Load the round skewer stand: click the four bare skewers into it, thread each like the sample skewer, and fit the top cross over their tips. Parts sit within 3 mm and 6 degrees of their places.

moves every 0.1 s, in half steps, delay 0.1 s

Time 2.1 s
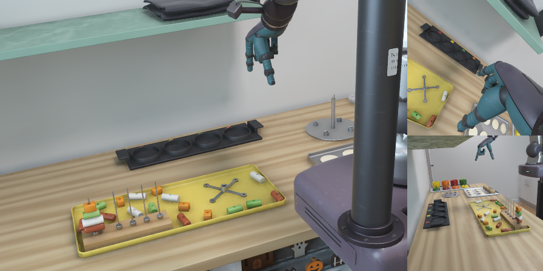C524 R522588528500600500469500595072t515488623i515606624m506543574r490540566l478539560e573492435

hold
hold
hold
hold
hold
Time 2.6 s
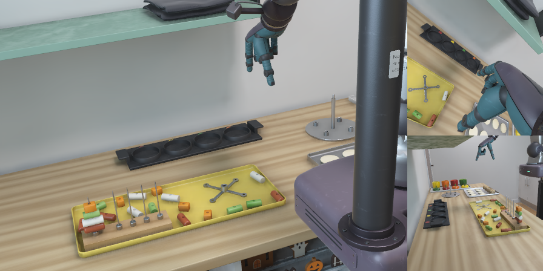C524 R522588527500600500469500595072t515488623i515606624m506543574r490540566l478539560e572492436

R503502499
R503512499e500514500
R503530499e500530500
R503548499e499546502
R503562499e498554506
R503566499e498556506
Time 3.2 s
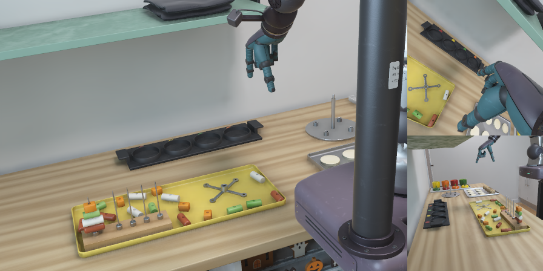C524 R522593527500600500469500595072t515488623i515606624m506543574r490540566l478539560e572495436

R503564499e498558506
R501560498e499558502
R503556499e500558500
R503554499e501558498
R503554499e501558498
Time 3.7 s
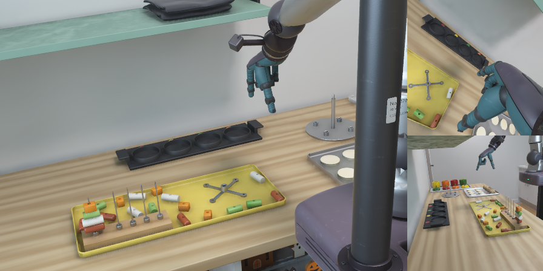C524 R522605527500600500469500595072t515488623i515606624m506543574r490540566l478539560e572506437

R502554501e500558500
R502556501e500558500
R502552501e501558496
R503540499e503554492
R501524498e503538492
